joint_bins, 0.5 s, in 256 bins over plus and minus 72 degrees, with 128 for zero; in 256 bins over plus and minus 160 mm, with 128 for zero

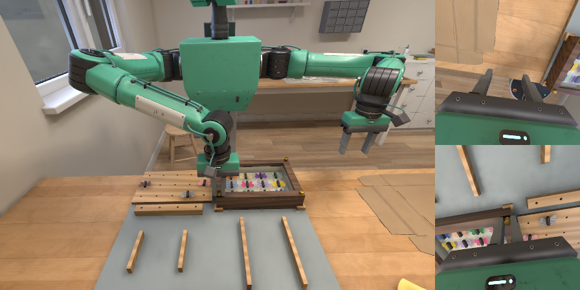R joints 101 17 -111 92 100 -72 72, 582 -13 91, 0 0 -100, 1 -100 0, 13. L joints 87 75 -82 116 -89 95 -139, 488 409 163, 0 0 -100, 0 -100 0, 60. Torso joints 583. Base. Camera 1024 -3 528, -85 -2 -53, 0 100 -3

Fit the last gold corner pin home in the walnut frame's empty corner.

129 128 127 128 129 129 128 0 128 128 128 128 128 128 128 140 128 128 128 128
